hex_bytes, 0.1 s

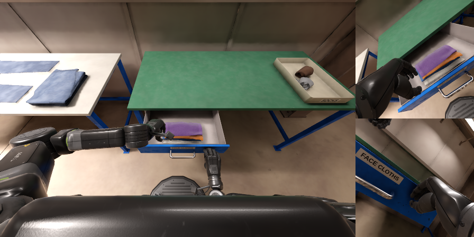R 158 665 223, 0 64 77, 0 -77 64, 6, tips 15 37 124, 21 57 125, 4 58 125, -13 58 122, -28 60 110. L -80 533 270, 12 99 -2, -12 0 -99, 32, tips 15 -23 124, 21 -70 125, 4 -70 125, -13 -71 122, -27 -73 109. Base. Head 0 54. Camera 1415, 0 82 57, 100 0 0

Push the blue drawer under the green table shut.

800814816800800800EF7800800800800800800800800800800800800800800800800800800800800800AB5800800800800800800800800800800800800800800800800800800800800
